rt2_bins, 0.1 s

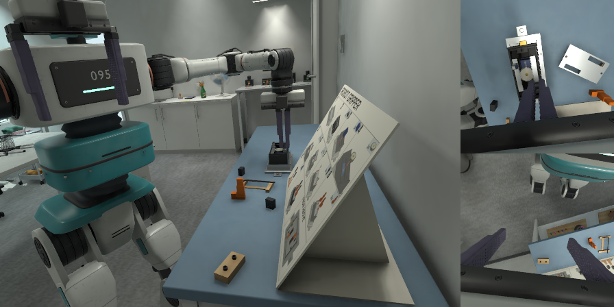R 300 -114 302, 0 0 -100, 0 100 0, 128. L 394 423 80, 0 0 -100, 91 42 0, 8. Base. Camera 811 -336 351, -62 72 -32, 78 62 -10

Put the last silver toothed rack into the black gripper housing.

0 128 128 128 128 128 128 0 129 128 127 128 128 128 255 128 128 128
